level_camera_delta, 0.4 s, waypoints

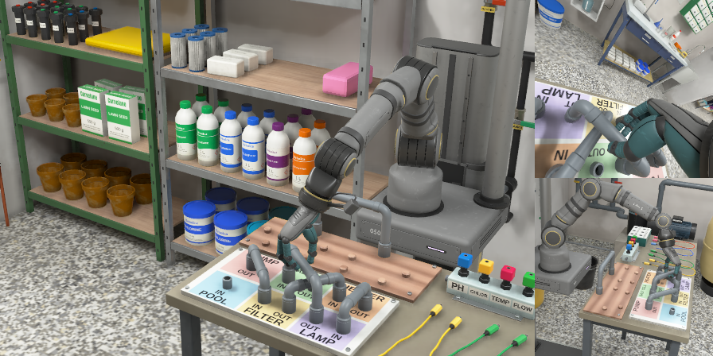R 66 790 1327, 18 98 7, -93 19 -31, 18, tips 13 21 105, 18 52 105, 4 52 105. Base. Camera 1752, 0 42 91, 100 0 0

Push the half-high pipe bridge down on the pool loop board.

R507460514500495500514t500495500i500510500m500508500 B500500500
